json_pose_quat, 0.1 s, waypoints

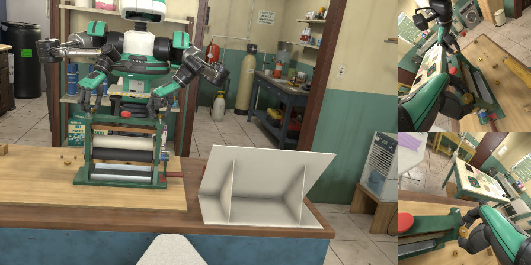R 547 -128 278, 1 0 -100, 82 -58 1, 24, tips 13 26 124, 24 65 125, 6 65 125, -10 41 58, -22 41 53. L 547 121 279, 0 0 -100, -12 99 0, 24, tips 18 -27 125, 24 -65 125, 6 -66 125, -10 -41 58, -22 -41 53. Base. Camera 1789 88 630, -94 14 -31, 11 99 12
{"right": {"position": [0.547, -0.128, 0.278], "rotation": [0.003, 0.888, 0.460, 0.001], "gripper": 0.024, "thumb": [0.013, 0.026, 0.124], "index": [0.024, 0.065, 0.125], "middle": [0.006, 0.065, 0.125], "ring": [-0.010, 0.041, 0.058], "little": [-0.022, 0.041, 0.053]}, "left": {"position": [0.547, 0.121, 0.279], "rotation": [0.002, -0.058, 0.998, 0.001], "gripper": 0.024, "thumb": [0.018, -0.027, 0.125], "index": [0.024, -0.065, 0.125], "middle": [0.006, -0.066, 0.125], "ring": [-0.010, -0.041, 0.058], "little": [-0.022, -0.041, 0.053]}, "base": [0.000, 0.000, 0.000]}

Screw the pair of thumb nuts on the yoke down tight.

{"right": {"rotation": [0.005, 0.699, 0.716, 0.000], "gripper": 0.036, "thumb": [0.014, 0.020, 0.124], "index": [0.024, 0.073, 0.125], "middle": [0.006, 0.072, 0.125], "ring": [-0.010, 0.041, 0.061], "little": [-0.021, 0.039, 0.055]}, "left": {"position": [0.545, 0.120, 0.280], "rotation": [0.001, -0.366, 0.931, 0.002], "gripper": 0.037, "thumb": [0.016, -0.020, 0.125], "index": [0.024, -0.074, 0.125], "middle": [0.006, -0.073, 0.125], "ring": [-0.010, -0.041, 0.061], "little": [-0.022, -0.041, 0.055]}, "base": [0.000, 0.000, 0.001]}
